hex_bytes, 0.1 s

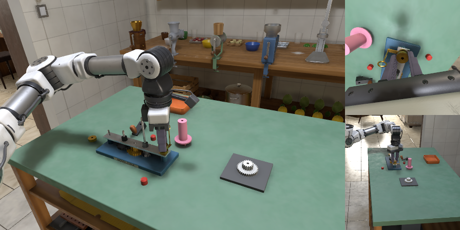R -49 387 559, 0 100 1, -2 1 -100, 26. Base. Camera 458, -3 47 88, 100 6 0

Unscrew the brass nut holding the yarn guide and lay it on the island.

8017FC8008007FE6ABFFF800800800
